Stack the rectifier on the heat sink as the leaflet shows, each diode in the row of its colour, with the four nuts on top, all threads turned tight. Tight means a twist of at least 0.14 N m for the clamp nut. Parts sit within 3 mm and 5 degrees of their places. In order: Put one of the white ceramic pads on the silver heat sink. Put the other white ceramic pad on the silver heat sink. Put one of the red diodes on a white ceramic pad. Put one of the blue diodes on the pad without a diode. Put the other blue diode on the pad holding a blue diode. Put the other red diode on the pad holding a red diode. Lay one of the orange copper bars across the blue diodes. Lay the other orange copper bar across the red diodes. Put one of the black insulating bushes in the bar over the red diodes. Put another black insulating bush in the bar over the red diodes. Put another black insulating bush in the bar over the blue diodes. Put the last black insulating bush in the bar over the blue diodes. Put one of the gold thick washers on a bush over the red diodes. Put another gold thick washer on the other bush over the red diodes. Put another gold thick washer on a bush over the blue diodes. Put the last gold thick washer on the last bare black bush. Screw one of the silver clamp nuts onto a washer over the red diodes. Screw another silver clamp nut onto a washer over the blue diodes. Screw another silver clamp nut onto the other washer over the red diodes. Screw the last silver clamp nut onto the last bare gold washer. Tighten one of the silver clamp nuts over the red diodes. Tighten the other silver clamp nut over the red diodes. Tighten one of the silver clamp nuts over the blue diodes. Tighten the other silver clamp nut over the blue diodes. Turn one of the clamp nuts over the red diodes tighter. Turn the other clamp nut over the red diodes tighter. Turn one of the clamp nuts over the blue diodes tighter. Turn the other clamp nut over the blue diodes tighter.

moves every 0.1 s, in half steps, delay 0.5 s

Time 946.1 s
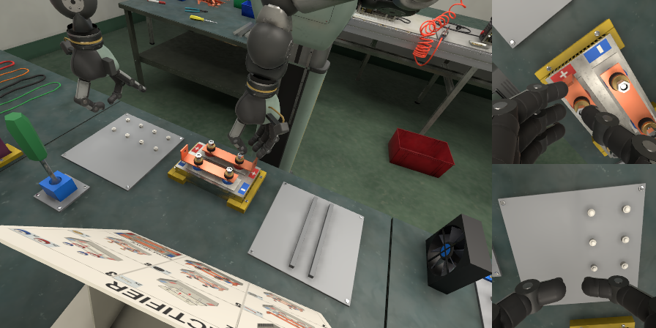C546 R428598380499600499545501589013t500484629i523602629m500514630r477601630e419499449 L518599357500600499414499450014t500516645i523485647m500485646r477485647e586495350

L503498501500382500500e493496503
L501498502500380500500e494496502
L501498502500382500500e497502499
L502498499501380502500e498500501
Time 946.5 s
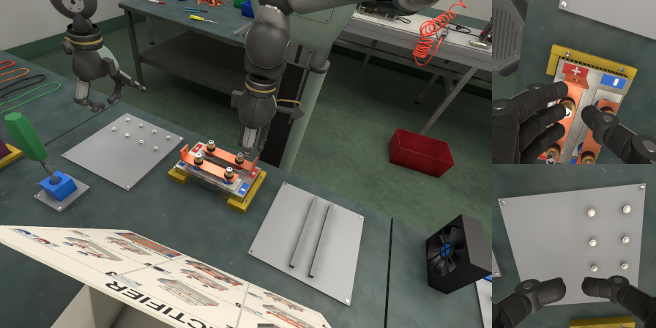C546 R428598380499600499545501589013t500484629i523602629m500514630r477601630e419499449 L518599357501600499486499401014t500516645i523485647m500485646r477485647e585498349

L502500499501384502500
L503500501500382500500e504500498
L503498501502380499500e502498499
L503498501500384500500
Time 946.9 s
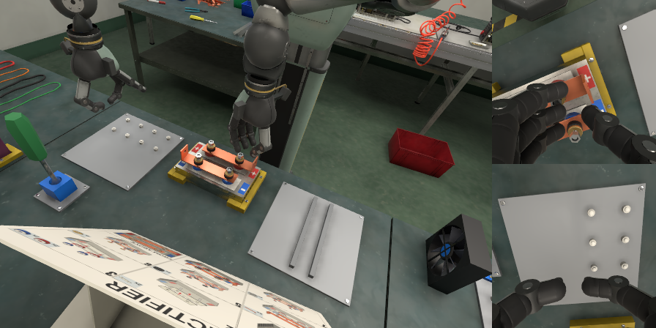C546 R428598380499600499545501589013t500484629i523602629m500514630r477601630e419499449 L518599357502600499560498420014t500516645i523485647m500485646r477485647e585499349

L503500501500392500500
L504504500500420500500e506518493
L504504500500450500500
L503506501500464500500
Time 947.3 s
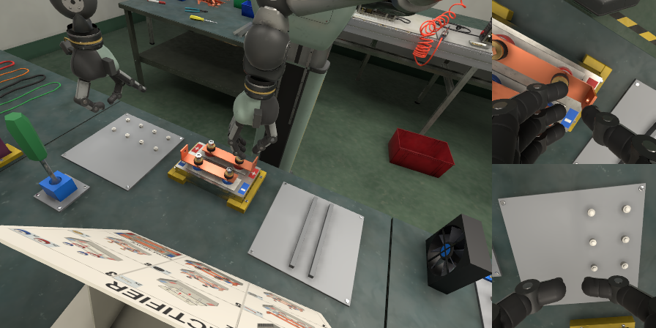C546 R428598380499600499545501589013t500484629i523602629m500514630r477601630e419499449 L518599356501600501600499509014t500516645i523485647m500485646r477485647e585499349

L503506501500468500500
L503506501500468500500
L501506502501466502500e505542491
L503506501501472502500t500498500i500503500m500502500r500503500e510582487
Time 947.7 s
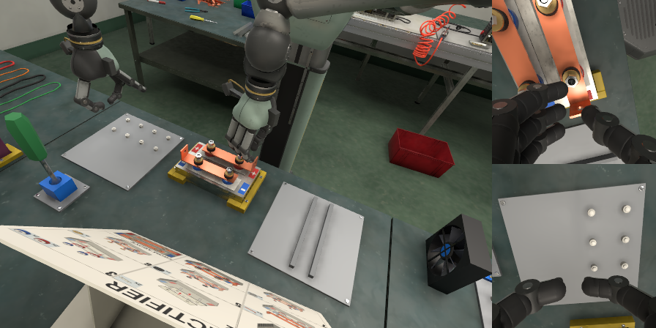C546 R428598380499600499545501589013t500484629i523602629m500514630r477601630e419499449 L518600356501600502574499568014t500516645i523485647m500485646r477485647e587503347

L506504499500484500500t500496500i500506500m500504500r500506500e507568491
Lt500496500m500504500
Lt500496500i500506499m500504500r500506499
Lt500496500i500506499m500504500r500506499
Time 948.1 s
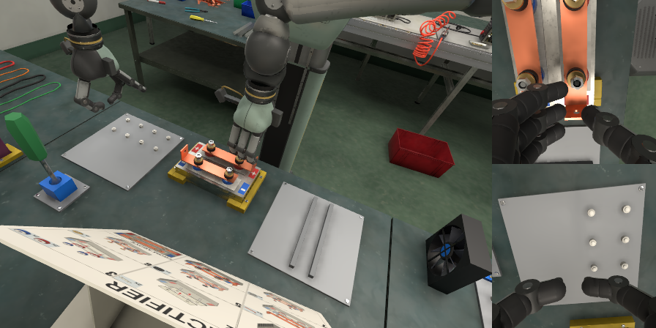C546 R428598380499600499545501589013t500484629i523602629m500514630r477601630e419499449 L518601356500600502550498586014t500516645i523485647m500485646r477485647e587506347

Lt500496500i500505500m500504500r500505500
Lt500496500m500505500
L503498501500502500500t500496500m500505500
L503498501500506500500t500499500m500501500
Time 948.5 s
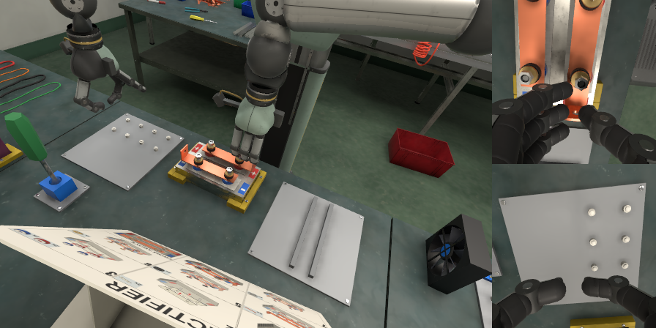C546 R428598380499600499545501589013t500484629i523602629m500514630r477601630e419500450 L518602356499600502541498591008t500514645i523490647m500488646r477489647e589517345

L501498502498524501500t500496498i500503499m500502499r500503499e496482502
L502498504498566501500t500492496i500505498m500504498r500505498
L502498504500600500500t500490495i500505497m500506497r500506497
L501500502500616500500t500495498i500502499m500504498r500502499
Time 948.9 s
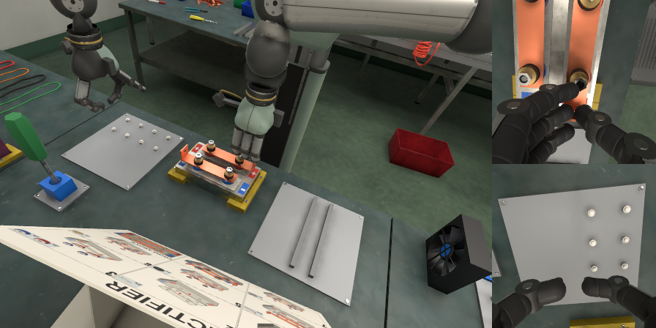C546 R428598380499600499545501589013t500484629i523602629m500514630r477601630e419500450 L518602356500600502541499591000t500509645i523495647m500493647r477495647e589517345

L500498500500616500500t500499500i500498501m500502499r500498501
L503498501500616500500e493476505
L503498503500618500500
L503496503500618500500
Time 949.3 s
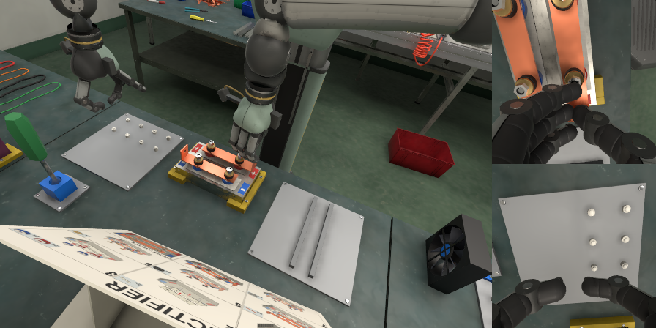C546 R428598380499600499545501589013t500484629i523602629m500514630r477601630e419499449 L518602357500600501570499571000t500507644i523499646m500493647r477499646e588514345

L502498504500618500500
L503500501500616500500e493476505
L503498501500616500500
L503498501498618501500
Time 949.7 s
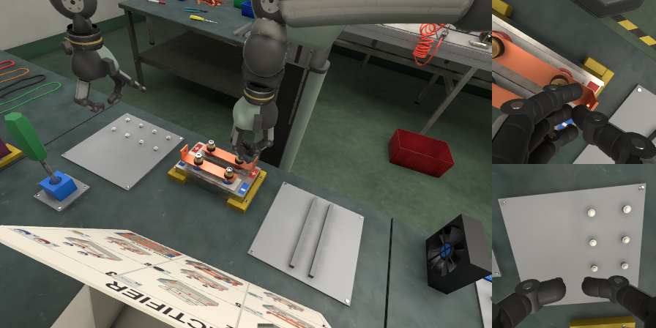C546 R428598380499600499545501589013t500484629i523602629m500514630r477601630e419499449 L518602356501600501600499491000t500507644i523498646m500492647r477498646e587510346

L503500503500620500500e496480506
L503498501500618500500
L503498501500618500500e497474508
L503498501500616500500
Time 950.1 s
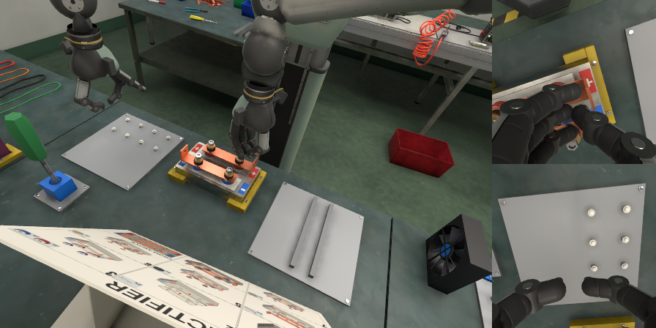C546 R428598380499600499545501589013t500484629i523602629m500514630r477601630e419499449 L518602357502600500557499418000t500507644i523498646m500492647r477498646e585505347

L503496501500618500500
L504498500501616502500e498476510
L504498500499616503500
L503498501498618501500
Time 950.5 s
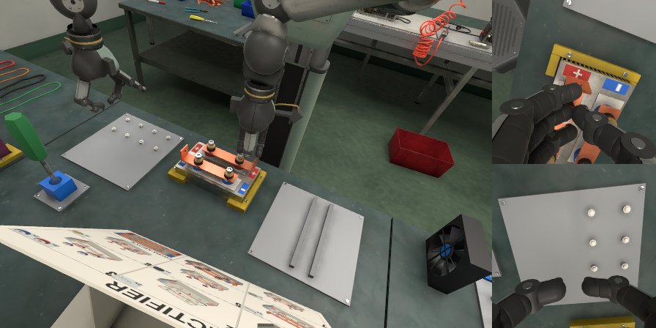C546 R428598380499600499545501589013t500484629i523602629m500514630r477601630e419499449 L518602357501600499471499404000t500507644i523498646m500492647r477498646e585500349

L503498501500618500500
L500498500500618500500e488476514
L502500499498616501500
L503498501498616501500
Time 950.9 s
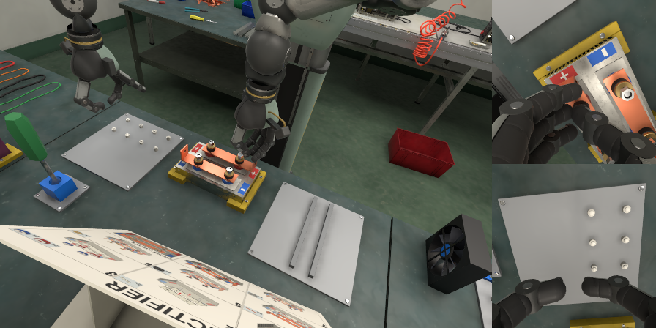C546 R428598380499600499545501589013t500484629i523602629m500514630r477601630e419499449 L518602357500600499407499462000t500507644i523498646m500492647r477498646e584494351

L503498501500618500500e484474518
L500498500500618500500
L500498500500616500500t500499499
L503498501500616500500t500502500i500496500m500500499r500496500
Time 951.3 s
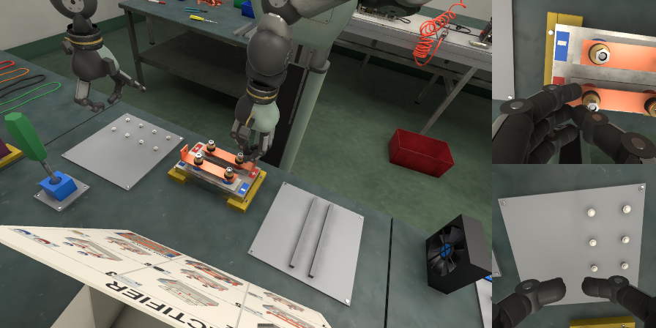C546 R428598380499600499545501589013t500484629i523602629m500514630r477601630e419499449 L518602356499600500413499549000t500507644i523498646m500492647r477498646e583489353

L503498501500602500500t500507501i500490501m500495500r500490501
L503498501498558501500t500509501i500488501m500493500r500488501
hold
L503500501501502502500t500505500r500495500
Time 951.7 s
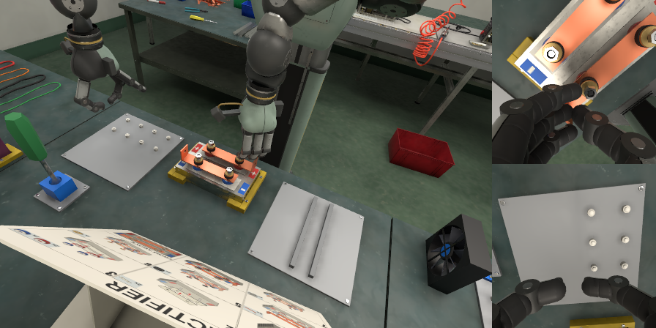C546 R428598380499600499545501589013t500484629i523602629m500514630r477601630e419499449 L518602356499600501472499596000t500507644i523498646m500492647r477498646e580483357

hold
hold
L503492501500450500500e504506494
L503486503500400500500
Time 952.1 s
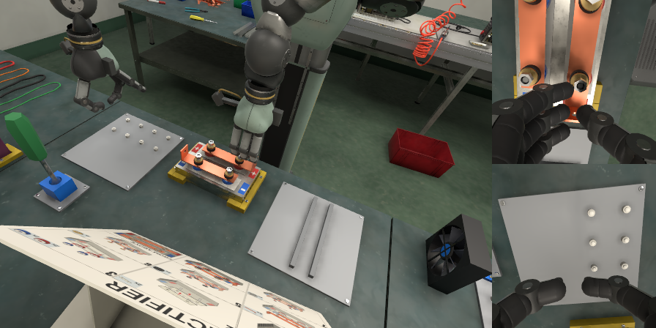C546 R428598380499600499545501589013t500484629i523602629m500514630r477601630e419499449 L518602356500600501541499591008t500513645i523489647m500487647r477488647e576479361

L503486503502382499500e530536470
L504490500502382499500e528542468
L506494499500382500500
L503496503500384500500
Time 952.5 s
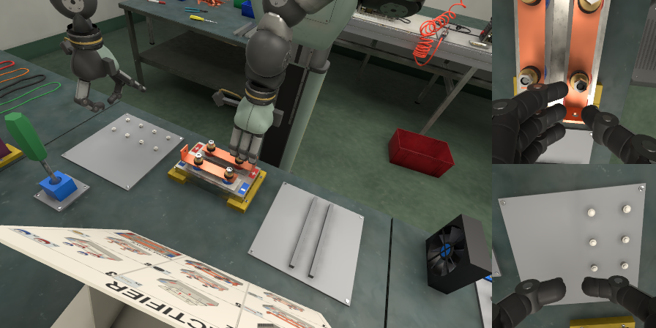C546 R428598380499600499545501589013t500484629i523602629m500514630r477601630e419499449 L518602356499600501537499593014t500516645i523485647m500485647r477485647e577479361

L502498504500382500500
L501498502500380500500
L503500501500382500500e502526488
L503500501500384500500
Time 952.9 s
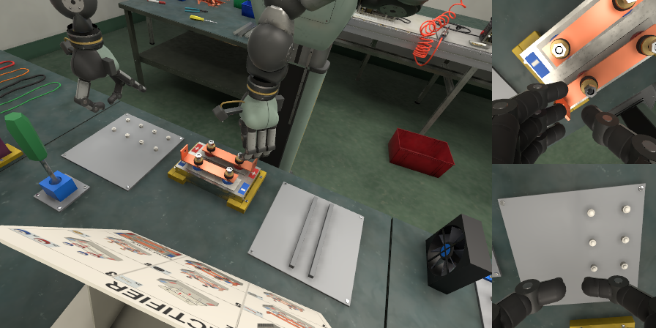C546 R428598380499600499545501589013t500484629i523602629m500514630r477601630e419499449 L518599356499600501451499587014t500516645i523485647m500485647r477485647e582485355

L502498504500382500500
L503498503500382500500e499522492
L503498501500382500500e497510497
L501500502501382502500
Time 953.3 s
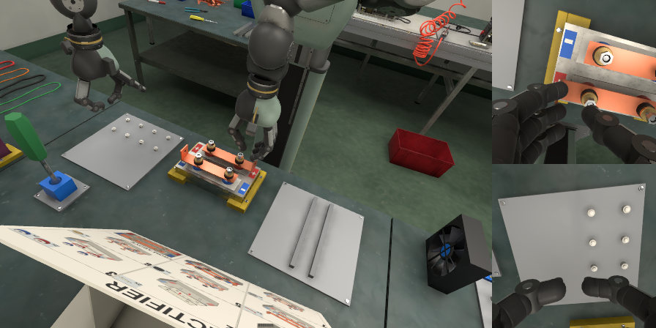C546 R428598380499600499545501589013t500484629i523602629m500514630r477601630e419499449 L518599357499600499401499516014t500516645i523485647m500485647r477485647e585491352

L501500502500382500500e497524493
L503498501502382499500e496520495
L501498502500380500500e495510498
L501498502500380500500e494502501
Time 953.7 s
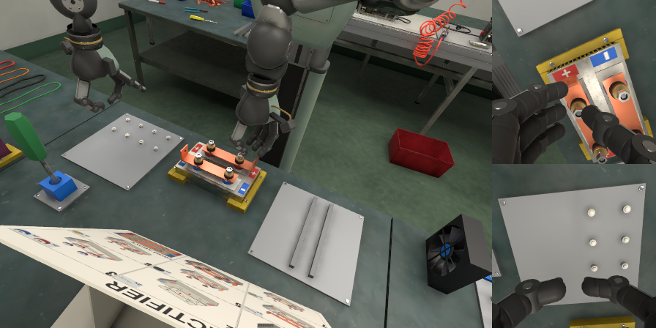C546 R428598380499600499545501589013t500484629i523602629m500514630r477601630e419499449 L518599357500600498419499442014t500516645i523485647m500485647r477485647e586496350

L503500501500384500500e496498502
L503500501500384500500e500500500
L502498499500382500500e498498501
L502498499501384502500
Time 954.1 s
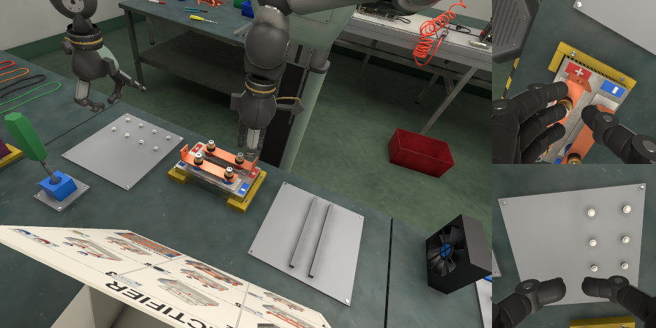C546 R428598380499600499545501589013t500484629i523602629m500514630r477601630e419499449 L518599357501600499507499400014t500516645i523485647m500485647r477485647e586499349

L503498501501384502500e502502499
L504500500500382500500e500498500
L503498501500382500500
L503498501500390500500e508522492
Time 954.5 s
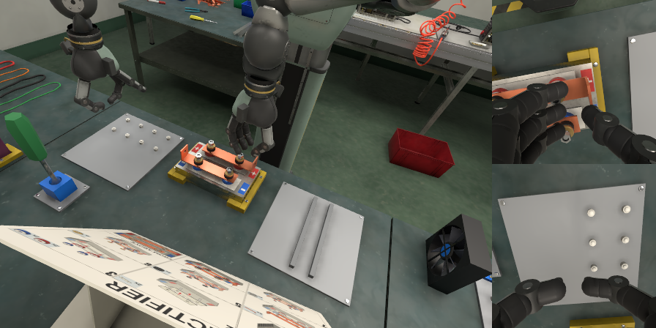C546 R428598380499600499545501589013t500484629i523602629m500514630r477601630e419499449 L518599357502600500582499443014t500516645i523485647m500485647r477485647e585499349

L504502500500416500500
L503504501500450500500
L503506501500464500500
L503506501500466500500
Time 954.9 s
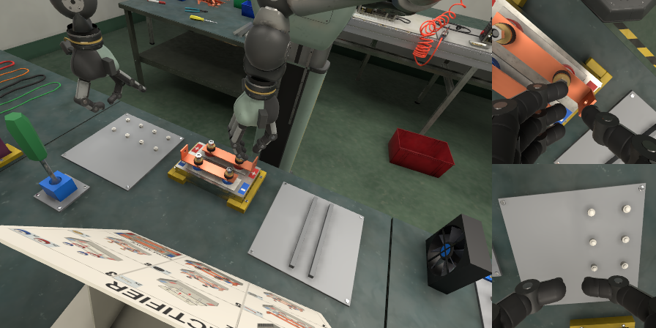C546 R428598380499600499545501589013t500484629i523602629m500514630r477601630e419499449 L518599356501600501598499518014t500516645i523485647m500485647r477485647e586499349

L503506501501468502500
L501508502501466502500e503536492
L503506501500470500500t500498500i500503500m500502500r500502500e507578486
L504504500500482500500t500495500i500506500m500505500r500505500e506574489
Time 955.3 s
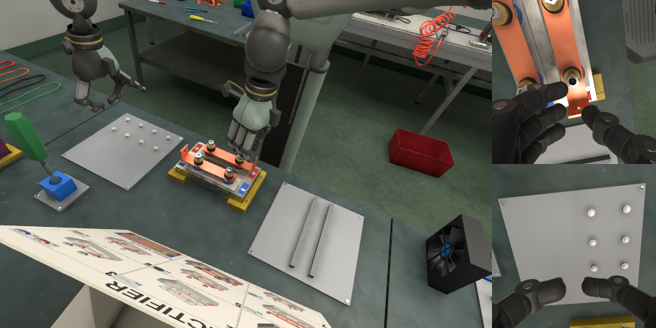C546 R428598380499600499545501589013t500484629i523602629m500514630r477601630e419499449 L518600356501600501566499575014t500516645i523485647m500485647r477485647e587503347

Lm500505500
Lt500495500i500506500m500505500r500505500
Lt500495500i500506500m500505500r500505500
Lt500495500m500505500r500505500
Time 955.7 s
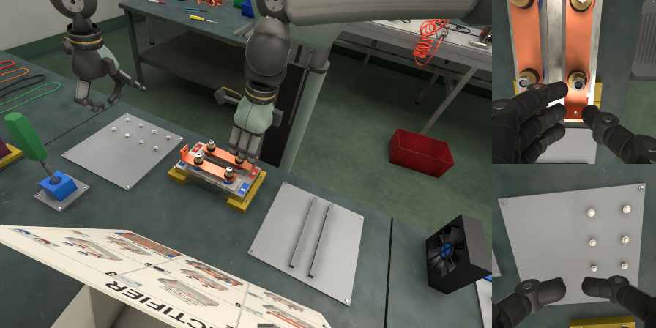C546 R428598380499600499545501589013t500484629i523602629m500514630r477601630e419499449 L518602356499600502545499589014t500516645i523485647m500485647r477485647e588508346

Lt500495500m500505500r500505500
L503498501500502500500t500498499i500503499m500502499r500502499
L503498501500506500500t500494497i500504498m500505498r500503498
L503498501500520500500t500495498m500504498r500502499e494484502
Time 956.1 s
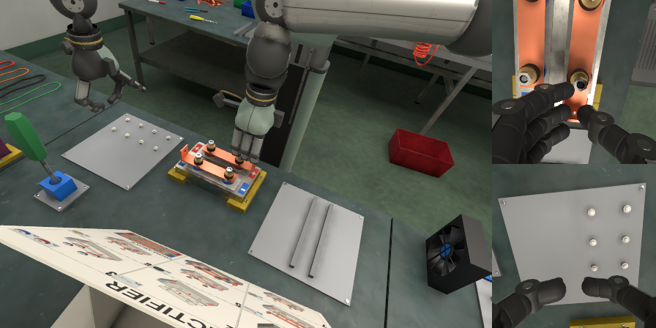C546 R428598380499600499545501589013t500484629i523602629m500514630r477601630e419499449 L518602356499600502541499591003t500511645i523492647m500490647r477491647e589517345

L501498502500562500500t500497499i500501500m500503499r500501500
L502498504498600501500
L503498503498614501500
L503498501500618500500e493476505
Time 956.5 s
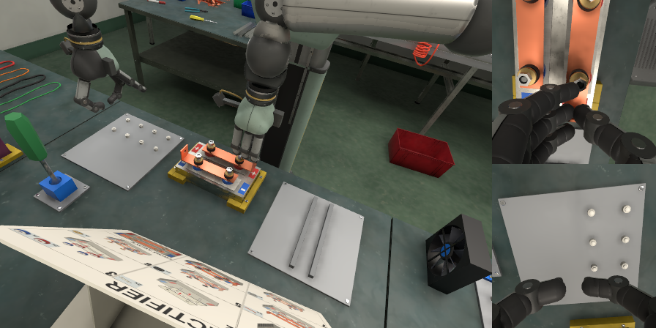C546 R428598380499600499545501589013t500484629i523602629m500514630r477601630e419499449 L518602356499600502542499591000t500508645i523496647m500493647r477495646e589517345

L501498502500618500500
L501498502500616500500
L501498502500618500500
L503500503500618500500e492476506
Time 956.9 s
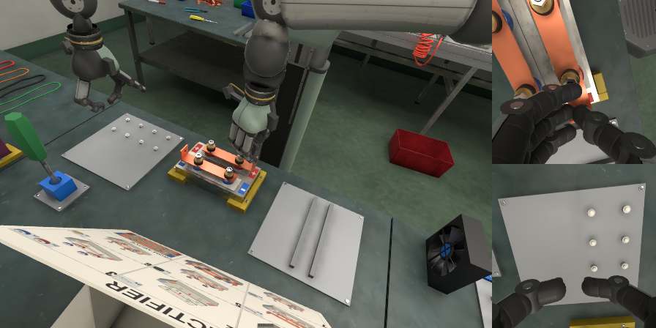C546 R428598380499600499545501589013t500484629i523602629m500514630r477601630e419499449 L518602357500600501582499557000t500507645i523498646m500493647r477497646e588514345

L503498503500618500500
L503498501500618500500
L503498501498618501500e494476507
L503498503498618501500
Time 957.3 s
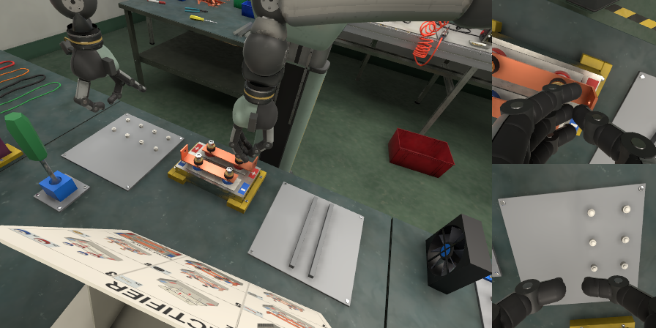C546 R428598380499600499545501589013t500484629i523602629m500514630r477601630e419499450 L518602357501600501596499472000t500507645i523498646m500493647r477497646e587509346

L503498503500616500500
L503498501500618500500e497476508
L504498500500616500500
L503498501500618500500
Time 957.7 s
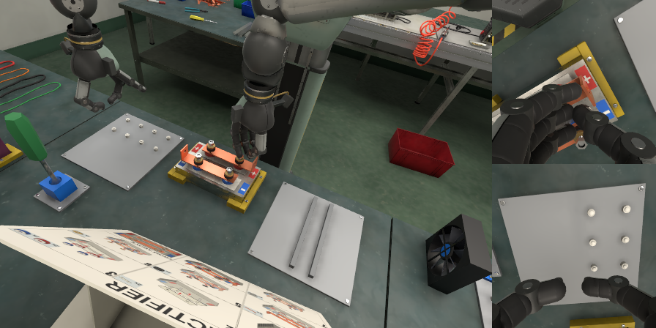C546 R428598380499600499545501589013t500484629i523602629m500514630r477601630e419499449 L518602357502600500548499412000t500507645i523498646m500493647r477497646e585504347

L503498501500618500500e496474511
L502498499500616500500
L502498499498614501500
L503498501499616503500
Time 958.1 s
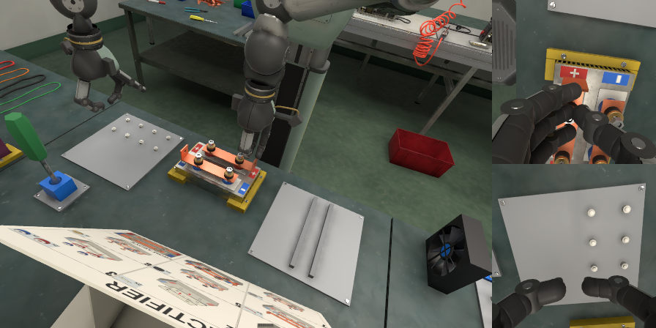C546 R428598380499600499545501589013t500484629i523602629m500514630r477601630e419499449 L518602357501600498452499412000t500507645i523498646m500493647r477497646e585499349

L503498501501618502500e490474513
L503500501500616500500
L502498499498618501500
L503498501498616501500
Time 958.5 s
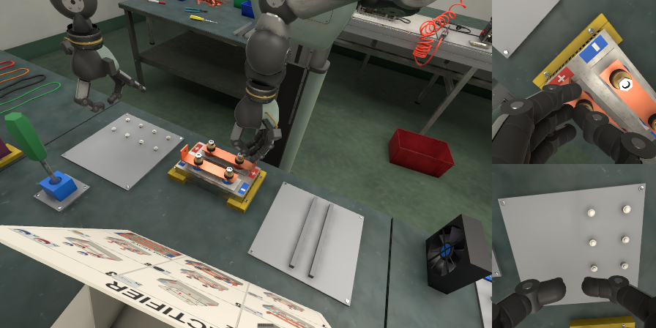C546 R428598380499600499545501589013t500484629i523602629m500514630r477601630e419499449 L518602357500600499402499482000t500507645i523498646m500493647r477497646e584493351

L503498501500616500500
L501498502500616500500e476476521
L500498500498618501500t500501499i500496500m500500499r500497500
L501498502498604501500t500506500i500491500m500495499r500492501
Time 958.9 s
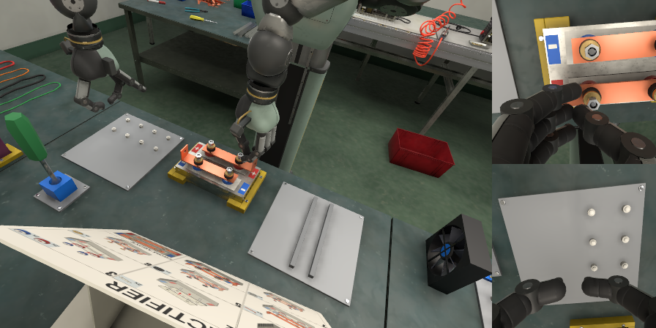C546 R428598380499600499545501589013t500484629i523602629m500514630r477601630e419499449 L518602356499600500424499565000t500507645i523498646m500493647r477497646e582487354

L503498501500562500500t500509501i500488501m500493500r500489501
L503498501500522500500t500508501m500493500
Li500494500
hold
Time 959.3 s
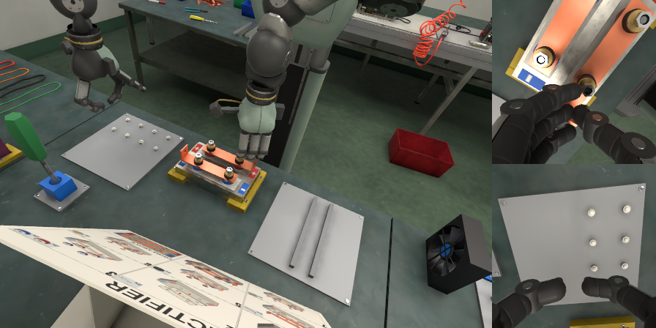C546 R428598380499600499545501589013t500484629i523602629m500514630r477601630e419499449 L518602356499600501492499600000t500507645i523498646m500493647r477497646e579482358

L503498501500488500500
L503494501500444500500
L504488500500402500500
L505482502501386502500e531534471
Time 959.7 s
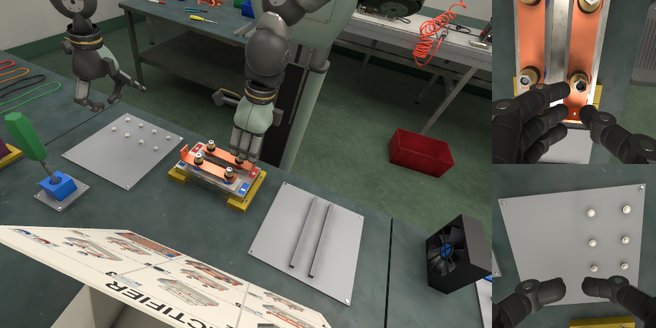C546 R428598380499600499545501589013t500484629i523602629m500514630r477601630e419499449 L518602356500600501541499591011t500515645i523486647m500486647r477487647e576479361

L503476503501382502500
L503478501502384499500
L497482503502382499500
L492490508500380500500
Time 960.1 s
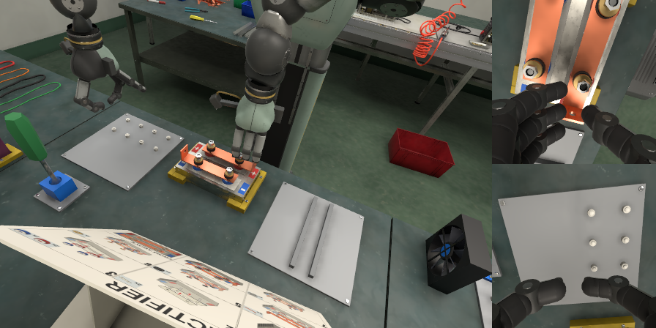C546 R428598380499600499545501589013t500484629i523602629m500514630r477601630e419499449 L518601356500600501523499597014t500517645i523485646m500485647r477485647e577479360

L491496508500384500500
L489498509500384500500e486524493
L485498511500384500500e481522495
L481498512500384500500e478528494
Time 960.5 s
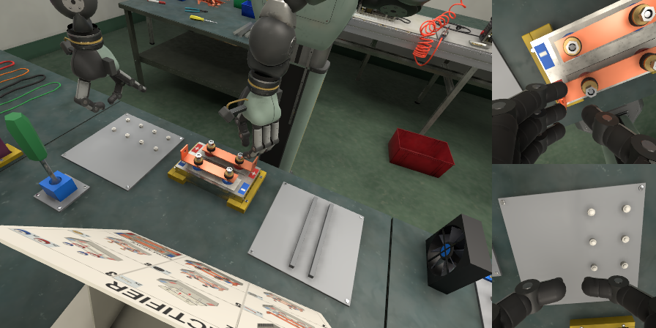C546 R428598380499600499545501589013t500484629i523602629m500514630r477601630e419499449 L518597356499600500431499572014t500517645i523485646m500485647r477485647e584485355

L480500513500384500500e474518500
L480500513500388500500e471514504
L476498515500384500500e472520501
L476498515501380502500e473530498
